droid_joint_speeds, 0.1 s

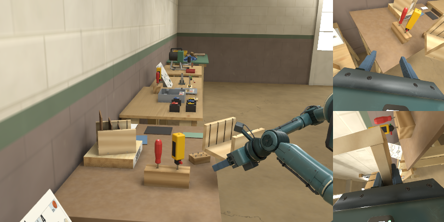R joints 23 70 -50 115 27 14 -60, 473 -177 147, 65 76 -3, 3 -6 -100, 18. L joints 55 67 -46 122 -112 54 19, 514 213 233, 68 -44 -59, -54 -84 0, 66. Torso joints 366. Base. Camera 471 1265 680, 21 -94 -25, -97 -22 1

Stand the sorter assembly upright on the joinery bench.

[-0.02, 0.07, -0.02, -0.08, -0.17, 0.25, 0.37, 1.00, 0.00, 0.00, 0.00, 0.01, -0.01, 0.00, 0.01, 0.40, 0.003, 0.000, 0.000, 0.00]
